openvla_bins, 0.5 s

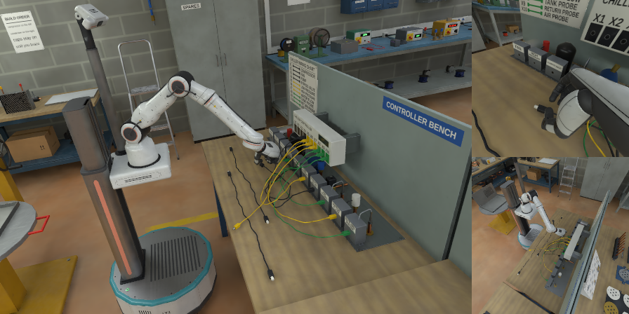R 153 26 1776, -12 63 76, 86 -32 40, 6, tips 24 47 154, 25 87 157, 9 62 105, -14 57 94, -30 55 84. Base. Camera 912, -11 -88 -47

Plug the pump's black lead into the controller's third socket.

124 144 150 128 130 129 12 128 128 128 128 128 128 128 128 128 128 128 128 128 128 128 128 128 128
